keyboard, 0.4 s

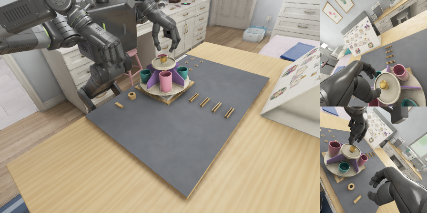R -174 271 541, 0 100 0, 96 0 -28, 15, tips 15 32 124, 24 62 125, 7 62 126, -10 41 66, -21 39 59. L 8 270 662, 0 100 0, -96 0 26, 34, tips 16 -22 124, 24 -70 125, 7 -71 125, -10 -40 61, -21 -39 55. Base. Camera 1341, -3 66 75, 100 5 0

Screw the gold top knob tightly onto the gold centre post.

R> w1 L> d52 r13 w50 e27 x1 index 0 -1 0 ring 0 0 1 little 0 0 1
